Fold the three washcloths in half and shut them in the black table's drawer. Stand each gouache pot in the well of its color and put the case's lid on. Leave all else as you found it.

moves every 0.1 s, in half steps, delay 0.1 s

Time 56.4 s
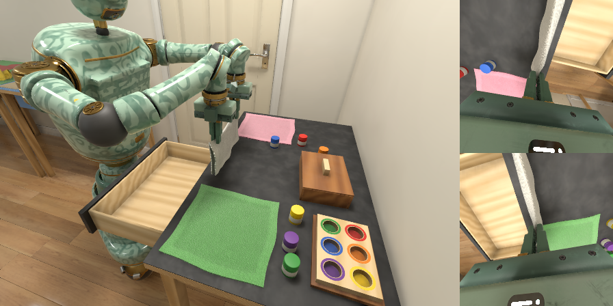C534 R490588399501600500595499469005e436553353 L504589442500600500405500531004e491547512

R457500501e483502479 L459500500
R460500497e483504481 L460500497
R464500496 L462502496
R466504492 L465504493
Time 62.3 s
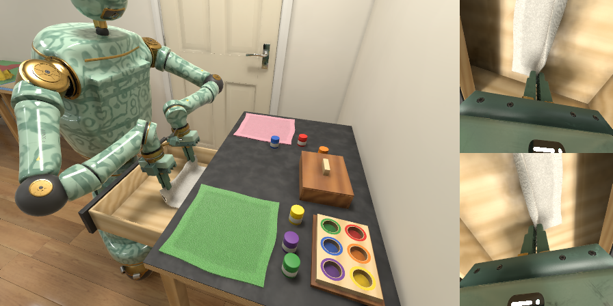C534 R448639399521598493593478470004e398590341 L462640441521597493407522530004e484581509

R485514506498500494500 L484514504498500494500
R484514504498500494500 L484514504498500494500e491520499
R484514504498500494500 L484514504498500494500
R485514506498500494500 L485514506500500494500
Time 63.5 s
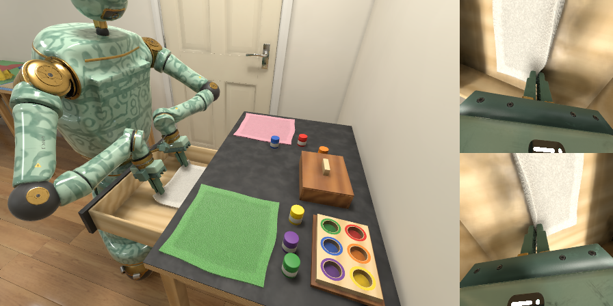C534 R441647401529595490591469471004e391595342 L455647443529595491409531529004e480588508

hold
hold
R498500501500500500520 L500498500499500498520
hold
hold
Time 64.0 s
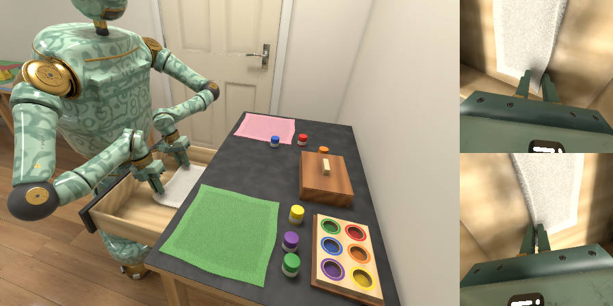C534 R441647401529595490591469471021e391595342 L455647443530595491410531529024e480588508

R500498500
hold
R498498501501500502500 L498500501501500502500
R494500502502500506500 L494498502502502506500
R491500504504500509500 L491498504503502512500
R487500505504500514500 L485498506504500516500
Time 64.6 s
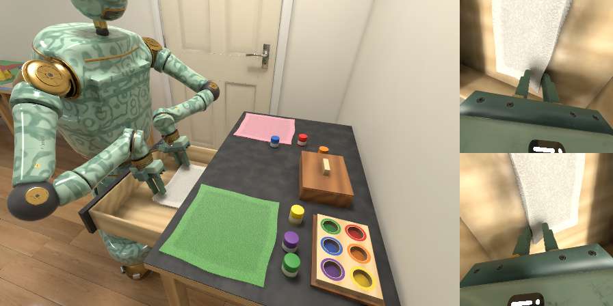C534 R440647401528596491591471471024e391595342 L454647444528595491409530529024e480588508

R485500506505500517500 L483500507507500517500
R483498505505500517500 L483498505507500517500
R481498506505500517500 L483498505505500517500
R479498507505500517500 L481498506505500517500
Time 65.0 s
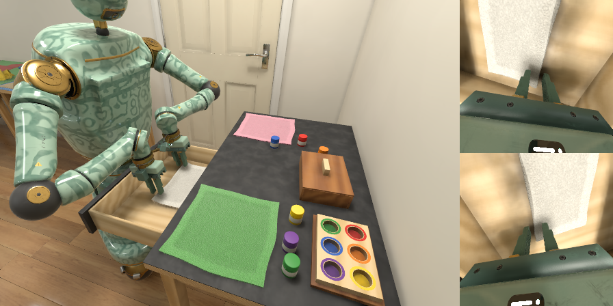C534 R437647402517598494594482470024e393594342 L451647445517598495407518531024e480587508

R482498508505500517500 L481498506505500517500
R483496507507500517500 L483498507505500517500
R489494505506500515500 L487496505504500516500
R492492501504500514500 L493492503503500512500
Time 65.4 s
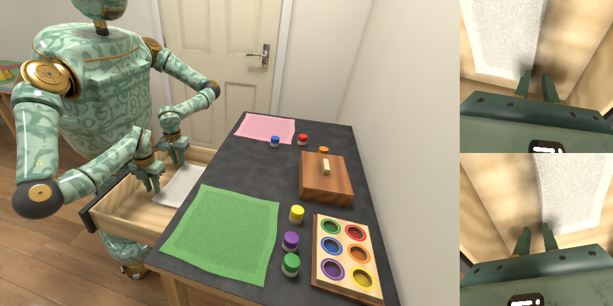C534 R434646404504600499595495469024e395593342 L448647446505600498405505531024e481587510

R498486501502500510500 L498486501503500507500
R502480499503500507500 L502480499503500507500
R504476498502500506500 L504476498503500507500
R504476498502500506500 L504474498502500506500
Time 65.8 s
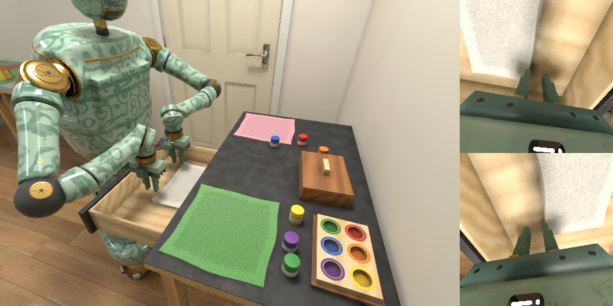C534 R433644404497600501595503469024e397591341 L447644446497600501405497531024e482585510

R506476500502500506500 L506476498502500504500
R508478499502500504503 L506478498501500502503
R510480498 L508480499
R509480496499500498504 L508480499
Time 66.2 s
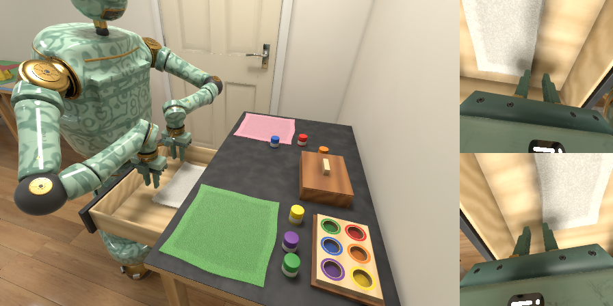C534 R434638404493600503595507470027e401587340 L448639446494600502405494531027e484581509

R509480496 L509480496
R509480496 L511480495499500498504
R510482498 L512482497
R512482497499500498503e507494501 L512482497
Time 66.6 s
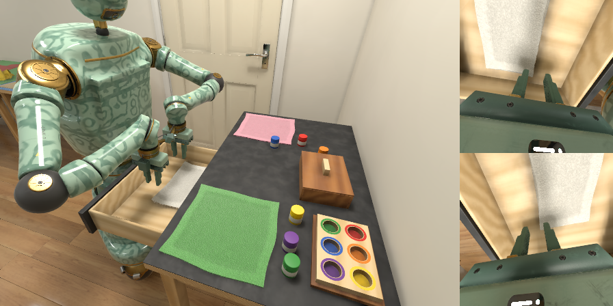C534 R437634403494600502595506470029e403584339 L450635445495600502405495531031e485577509

R514482496 L512482497
R513482495 L511482495500500500503
R513482495 L513482495
R514482496499500498504 L515482494499500498500
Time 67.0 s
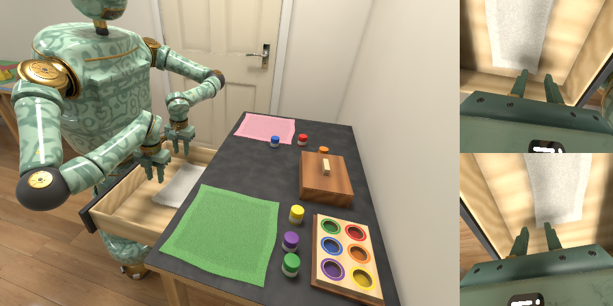C534 R439631402495600502595506470032e404583339 L453632444495600502405495531034e486575509

R514484496 L514482496
R516484496 L514482496499500498504
R517484495 L516484496e503494501
R517484495499500498503 L517484495e503496501
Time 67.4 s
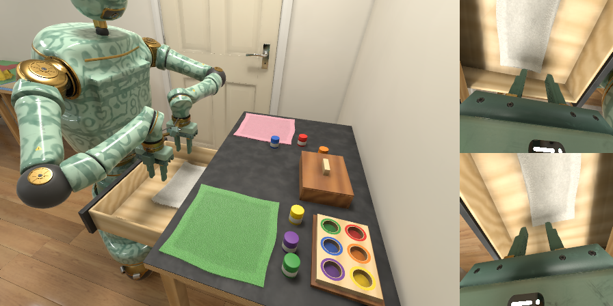C534 R442627401495600502595505470036e406580339 L456628443496600501405496531038e487572509

R515486494 L517486495
R513488495 L515486494499500498500
R513490495 L511488495
R510490498 L509492496
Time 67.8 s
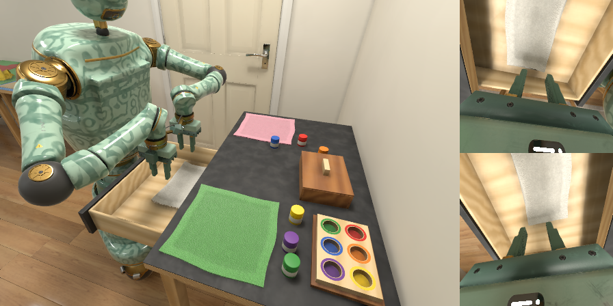C534 R445625400496600501595504469039e408578339 L459625442496600501405496531038e488571509

R506494500 L506496500
hold
hold
R500498500499500498503 L500496500500500500504
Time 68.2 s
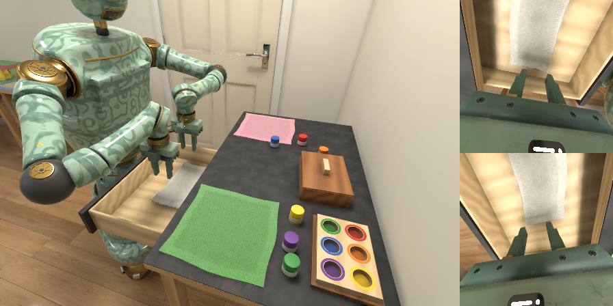C534 R447623399496600501595504469039e409578339 L461624442497600501405497531038e488570509

R511486500 L511486500
R525472498499502498505 L525472498499500498505
R540458498499502498500 L540460498
R551452498498500496505 L551452498501498497505
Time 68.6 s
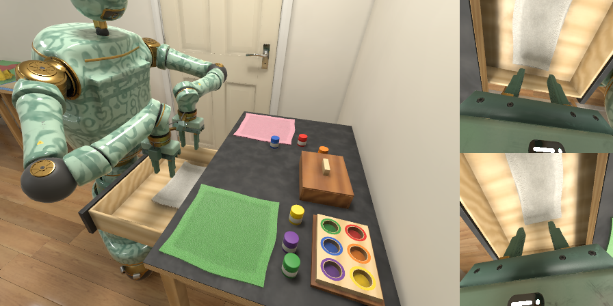C534 R450621399497600501595503469047e411576339 L463621441497600501405497531047e489567510

R559452497 L558452500500498496500
R560460499498500496500e536480520 L560460499
R563470500498500496500e535490522 L562470498499500498500
R563480500 L563478500499500498500
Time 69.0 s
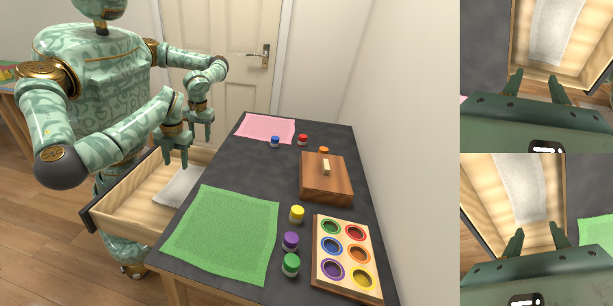C534 R463610399499600500595501469052e421569343 L477611441499600500405499531052e490559512

R565486499 L565484501
R566486498 L565486501499500498503e500502504
R567488500 L565488501
R567490500 L566490503
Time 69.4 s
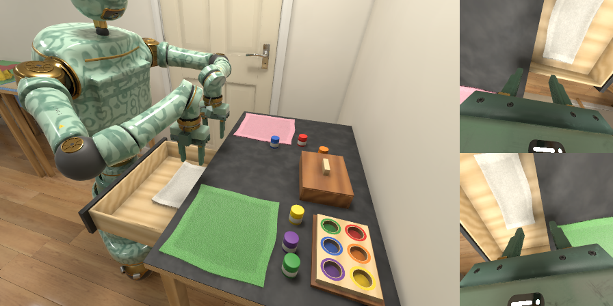C534 R475608399499600500595500469052e426568347 L489608441500600500405500531055e491559513

R570490501 L570490501
R570492501 L572490502
R572492502e537502547 L571492503
R574492502 L572492502
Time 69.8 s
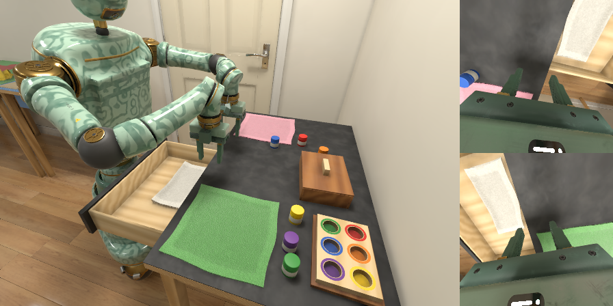C534 R492605399499600500595501469052e436566357 L505606441500600500405500531055e491558511

R575496503 L573494504502500499500
R576496501 L575496503
R570498501 L571496503
R562498503 L560498503
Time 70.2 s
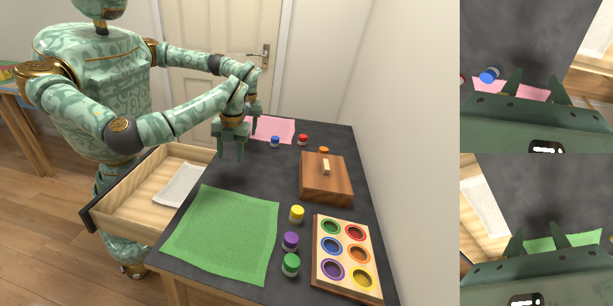C534 R506604399499600500595501469052e443565367 L519605441499600500405499531055e490558507

R549498503 L546498502
R536498502 L536498502
R520500500 L520498500
hold
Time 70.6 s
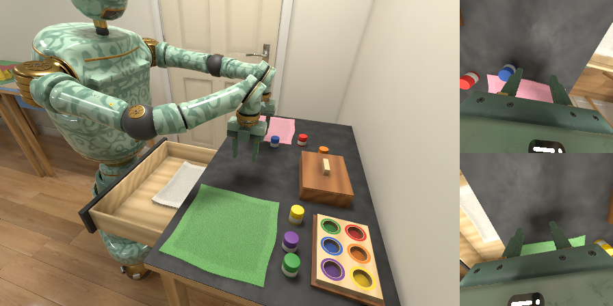C534 R517604400500600500595500469052e449562379 L531605442500600500405500531055e489557501

hold
R499498498
hold
hold
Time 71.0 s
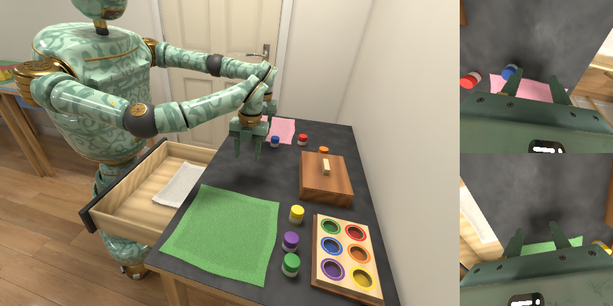C534 R517604399500600500595500469052e448562379 L531605442500600500405500531055e489557501

B500506500
B500516500
B500529500
B500540501
